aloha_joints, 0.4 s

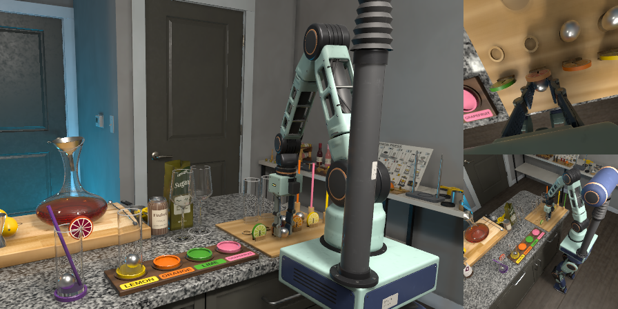R joints 14 21 -4 129 3 30 -19, 383 -106 960, 1 0 -100, 0 -100 0, 34. Torso joints 424. Base. Camera -521 728 1397, 81 -56 -16, -57 -82 2
[0.238, 0.363, -0.063, 2.247, 0.051, 0.527, -0.338, 0.25, 0.424, 0.000, 0.000, 0.000]

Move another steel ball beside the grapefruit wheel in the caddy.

[0.239, 0.366, -0.063, 2.249, 0.052, 0.521, -0.338, 0.37, 0.424, 0.000, 0.000, 0.000]
